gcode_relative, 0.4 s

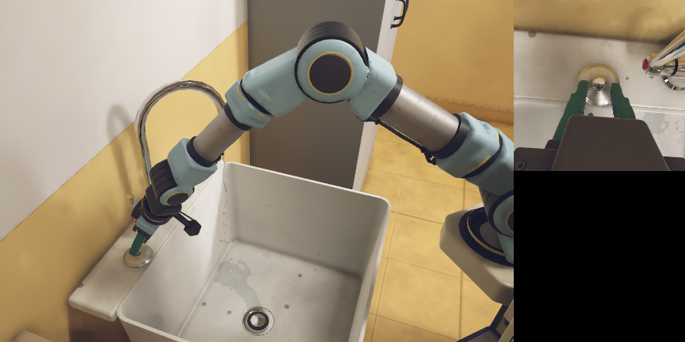R 767 -516 355, 33 -32 -89, -71 -71 0, 30. Camera 793 197 1099, -31 -71 -63, -91 41 0

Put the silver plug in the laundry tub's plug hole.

G91 G1 X6.6 Y-6.8 Z-18.5
